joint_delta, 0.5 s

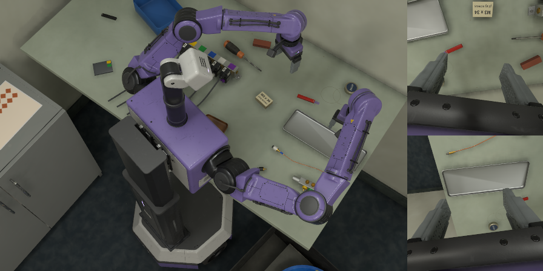R joints 149 67 56 95 65 135 138, 452 -382 260, 3 7 -100, -30 95 6, 84. L joints 143 -10 44 61 13 -101 64, 513 -52 248, 3 -3 -100, 18 98 -2, 83. Torso joints 683. Base. Camera -335 -621 1714, 26 33 -90, 75 -66 -2

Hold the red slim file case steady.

R385454553457630350361490 L468524524540408607315488 B500500500
